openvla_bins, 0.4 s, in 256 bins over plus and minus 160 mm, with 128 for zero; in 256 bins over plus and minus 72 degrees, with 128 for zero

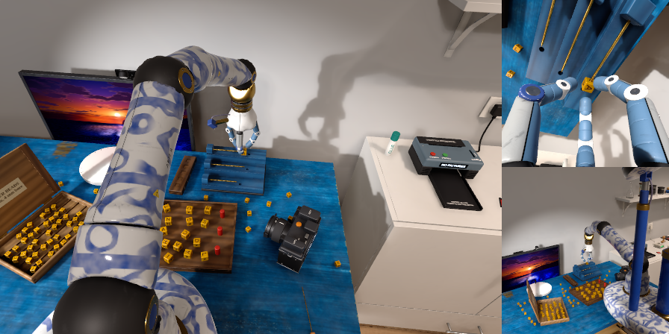R -28 -68 974, -2 68 73, 13 -73 68, 25, tips 0 -20 147, 18 10 147, -18 11 147. Base. Camera 731, 3 -73 -68

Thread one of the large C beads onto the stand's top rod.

100 161 89 126 83 84 45 128 128 128 128 128 128 128 128 128 128 128 128
